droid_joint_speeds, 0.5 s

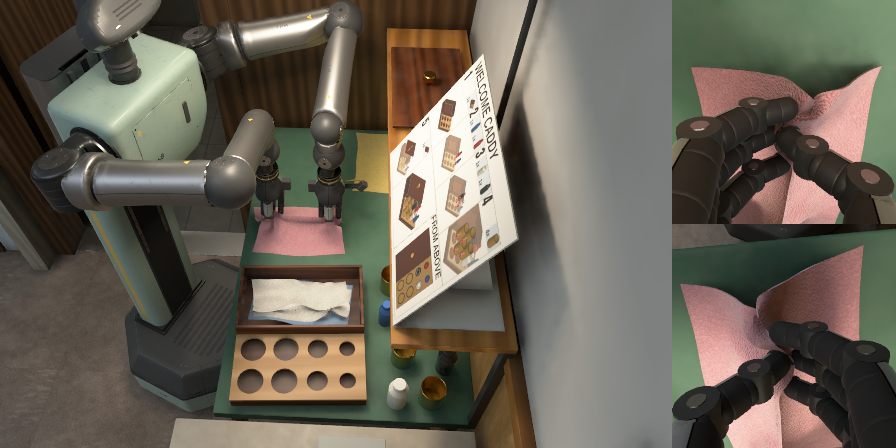R joints 102 -11 -106 111 -69 5 97, 306 109 868, -1 1 -100, -40 92 1, 0, tips 0 -5 142, 23 0 143, 0 12 147, -23 5 144. L joints 106 36 -118 118 -68 3 -76, 450 171 866, 0 0 -100, 41 -91 -1, 0, tips 0 4 143, 23 -1 142, 0 -11 147, -23 -1 144. Torso joints 701. Base. Camera 908 -696 2065, -28 55 -78, 89 45 0

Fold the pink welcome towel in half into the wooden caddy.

[0.12, 0.06, 0.14, 0.07, -0.07, 0.13, 0.02, 1.00, 0.000, 0.000, 0.000, 0.000, 0.000, 0.000, 0.000, 0.000, 0.000, 0.000, 0.000, 0.000, 0.12, 0.01, 0.09, 0.04, -0.10, 0.15, 0.05, 1.00, 0.000, 0.000, 0.000, 0.000, 0.000, 0.002, 0.000, 0.000, 0.000, 0.000, 0.000, 0.000, -0.001, 0.000, 0.000, 0.000]
